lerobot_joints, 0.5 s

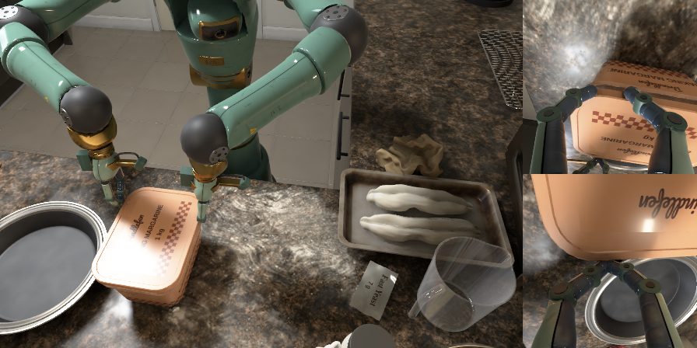R joints 86 27 -90 85 77 -77 53, 475 -59 105, 19 7 -98, 98 10 19, 0, tips 0 -5 96, 0 1 96. L joints 94 28 -104 75 104 -73 -130, 467 87 103, -5 -16 -99, 99 10 -7, 21, tips 0 17 96, 0 -15 97. Torso joints 468. Camera 824 256 612, -66 -13 -74, -17 98 -2
{"right_j1.pos": 85.9, "right_j2.pos": 27.1, "right_j3.pos": -90.3, "right_j4.pos": 84.7, "right_j5.pos": 77.1, "right_j6.pos": -77.1, "right_j7.pos": 53.0, "right_grip.pos": 0, "right_thumb_x.pos": 0.0, "right_thumb_y.pos": -5.3, "right_thumb_z.pos": 96.4, "right_index_x.pos": 0.0, "right_index_y.pos": 0.6, "right_index_z.pos": 96.2, "left_j1.pos": 94.5, "left_j2.pos": 28.1, "left_j3.pos": -104.5, "left_j4.pos": 75.0, "left_j5.pos": 104.0, "left_j6.pos": -72.8, "left_j7.pos": -130.0, "left_grip.pos": 25, "left_thumb_x.pos": 0.0, "left_thumb_y.pos": 17.0, "left_thumb_z.pos": 96.5, "left_index_x.pos": 0.0, "left_index_y.pos": -14.9, "left_index_z.pos": 96.5, "t1.pos": 467.8}

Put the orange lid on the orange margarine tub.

{"right_j1.pos": 84.6, "right_j2.pos": 26.7, "right_j3.pos": -90.6, "right_j4.pos": 84.0, "right_j5.pos": 76.5, "right_j6.pos": -75.9, "right_j7.pos": 52.9, "right_grip.pos": 0, "right_thumb_x.pos": 0.0, "right_thumb_y.pos": 6.0, "right_thumb_z.pos": 90.8, "right_index_x.pos": 0.0, "right_index_y.pos": -14.9, "right_index_z.pos": 86.4, "left_j1.pos": 93.2, "left_j2.pos": 27.4, "left_j3.pos": -104.5, "left_j4.pos": 74.4, "left_j5.pos": 103.6, "left_j6.pos": -72.1, "left_j7.pos": -129.9, "left_grip.pos": 23, "left_thumb_x.pos": 0.0, "left_thumb_y.pos": 15.0, "left_thumb_z.pos": 96.2, "left_index_x.pos": 0.0, "left_index_y.pos": -15.1, "left_index_z.pos": 96.5, "t1.pos": 467.8}
